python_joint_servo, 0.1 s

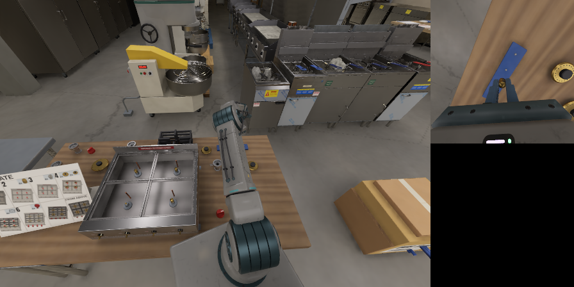R joints 11 72 -32 57 37 59 31, 671 -288 101, 1 1 -100, -96 -28 -2, 15. Torso joints 602. Base. Head -21 46. Camera -2 121 854, 64 -25 -72, -36 -93 0
arm.servo_j([0.199, 1.259, -0.556, 0.999, 0.645, 1.026, 0.538])
arm.gripper.move(0.015)
torso.move(0.602)
base.move(0.000, 0.000, 0.000)
head.move(-0.372, 0.809)

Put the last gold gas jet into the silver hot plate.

arm.servo_j([0.152, 1.140, -0.573, 1.088, 0.607, 1.069, 0.347])
arm.gripper.move(0.000)
torso.move(0.603)
